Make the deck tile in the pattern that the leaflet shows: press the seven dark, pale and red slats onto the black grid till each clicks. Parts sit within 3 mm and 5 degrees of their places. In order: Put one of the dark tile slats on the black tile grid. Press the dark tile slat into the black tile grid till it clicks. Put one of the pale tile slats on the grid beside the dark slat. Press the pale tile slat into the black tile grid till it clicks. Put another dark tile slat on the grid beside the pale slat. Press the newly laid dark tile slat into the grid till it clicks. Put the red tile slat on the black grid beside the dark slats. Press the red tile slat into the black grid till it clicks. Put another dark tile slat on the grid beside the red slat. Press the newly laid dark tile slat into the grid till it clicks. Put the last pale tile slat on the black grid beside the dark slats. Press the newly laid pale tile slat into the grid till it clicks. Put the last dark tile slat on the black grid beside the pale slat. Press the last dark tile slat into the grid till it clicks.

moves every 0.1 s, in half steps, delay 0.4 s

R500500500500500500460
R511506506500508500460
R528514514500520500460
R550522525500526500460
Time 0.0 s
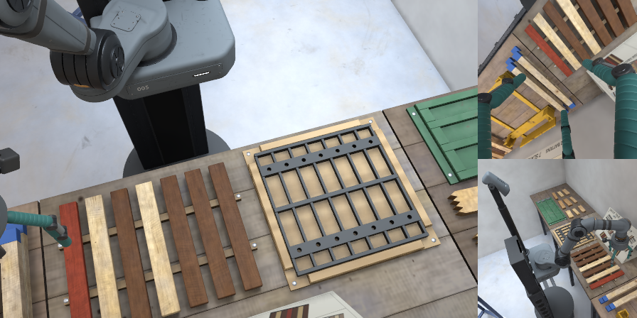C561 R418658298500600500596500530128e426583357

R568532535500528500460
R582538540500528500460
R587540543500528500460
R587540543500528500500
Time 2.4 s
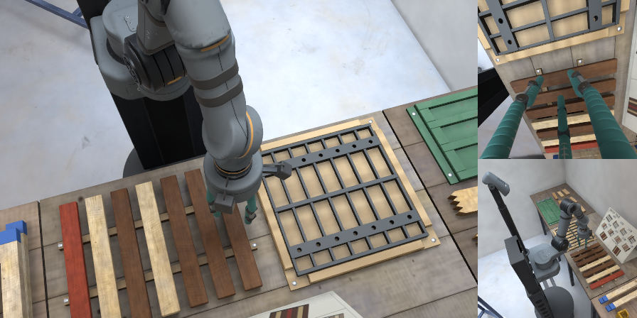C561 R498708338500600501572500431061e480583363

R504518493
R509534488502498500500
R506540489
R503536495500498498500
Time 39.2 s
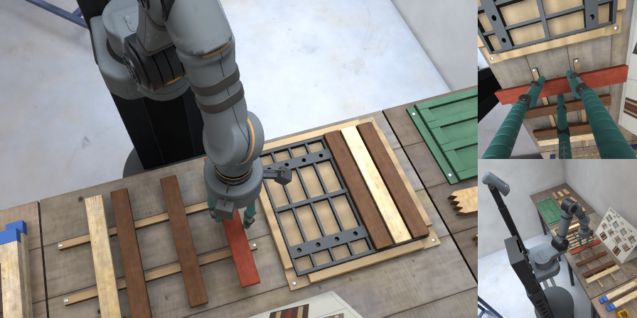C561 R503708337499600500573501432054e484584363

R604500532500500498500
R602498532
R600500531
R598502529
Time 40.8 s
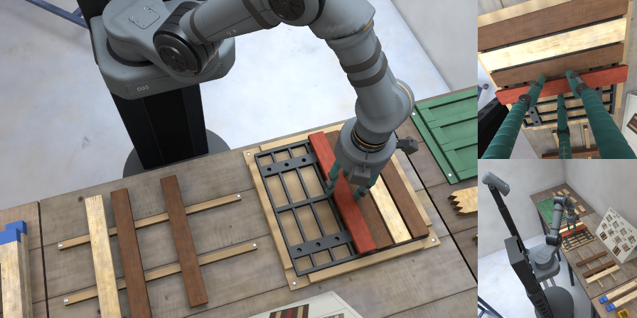C561 R557713354500600500573500432054e521597374

R498510500500500500507
hold
hold
hold
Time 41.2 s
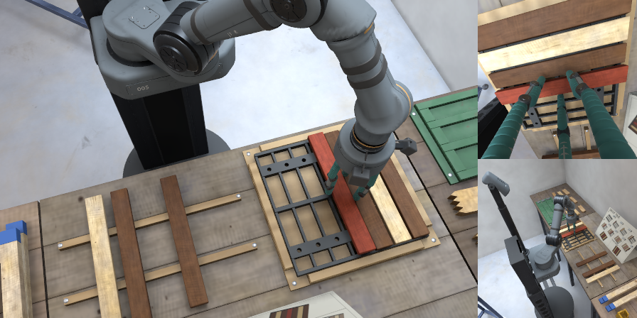C561 R557714354500600500573500432054e521598373

hold
R500494500
R494488499500500500485
R477490493
R464500488
R473508490
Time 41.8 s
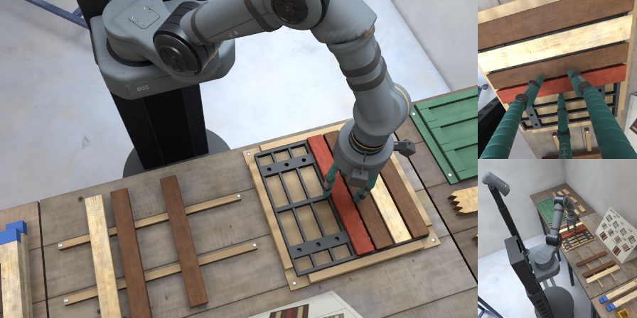C561 R557715354500600500573500432061e522598373

R490514498
R500520500
R500524500
R500526500
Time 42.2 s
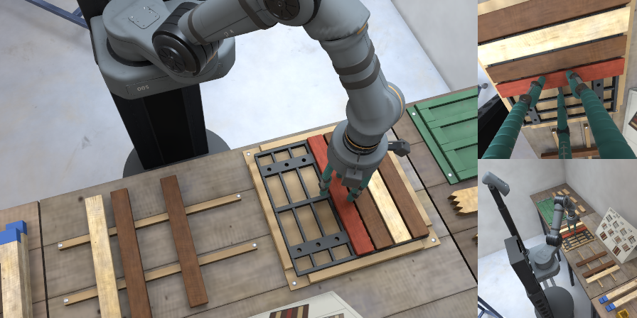C561 R553714353500600500573500432049e519596372

R500526500
hold
hold
R500504500499500504514
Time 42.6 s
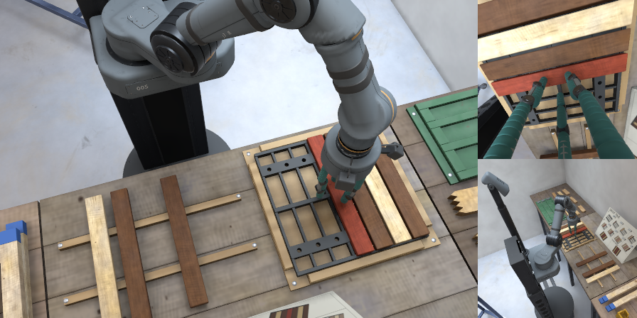C561 R552715352501600500573500432046e519597371

R496486499
R473468490
R442460484
R417472475
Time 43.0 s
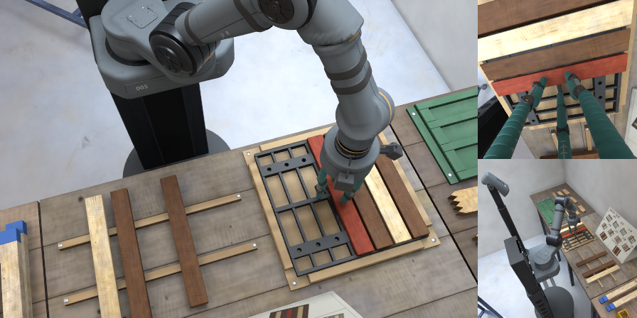C561 R551715352502600500573499432046e518597371

R407490468
R401500467
R398500468
R398500470
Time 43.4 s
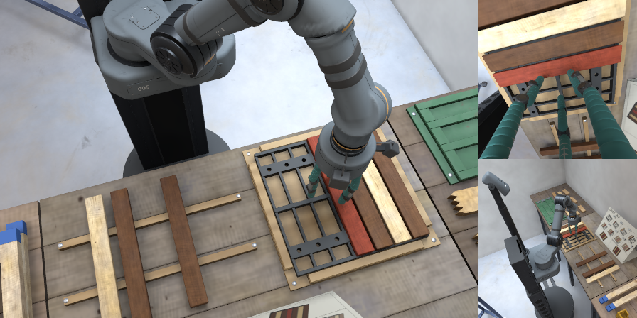C561 R546710350500600500573500432060e512592372

R400500469
R400500469
R400500469
R398500468
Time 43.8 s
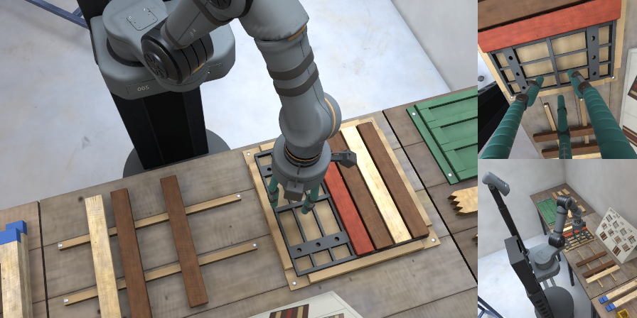C561 R525709344500600500573500432060e498587367

R400502469
R402502469
R406504472
R419510475
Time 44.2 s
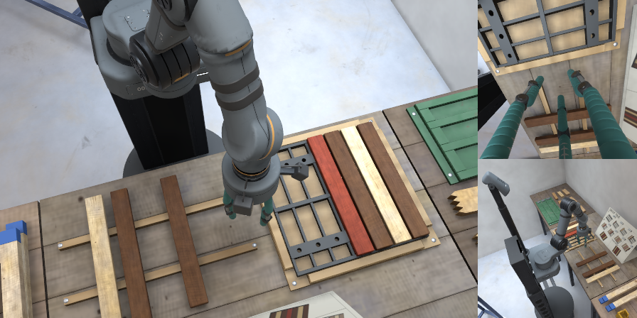C561 R503709337501600500573500432060e484584362

R435516480
R462520488
R483522494
hold
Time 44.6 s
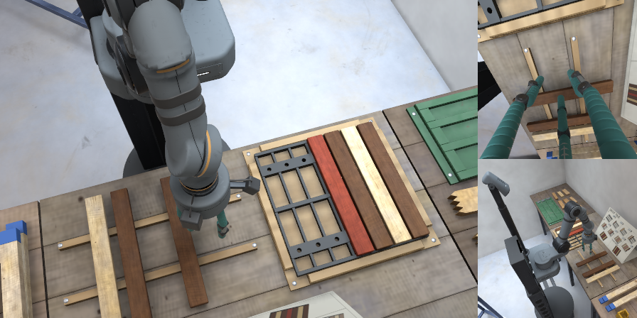C561 R482709331501600500573500432060e470583357

R500504500
hold
hold
R500510500
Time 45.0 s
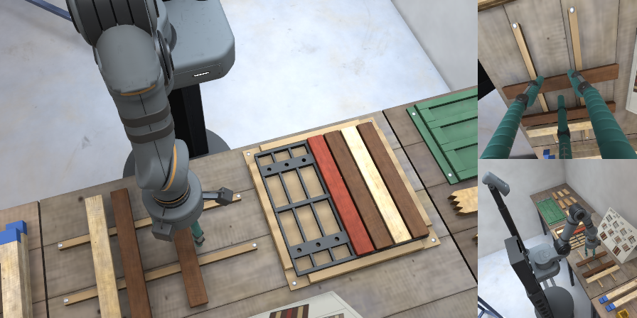C561 R472713328500600500573500432060e465586351

R498520502
R498524502
R500522502
hold
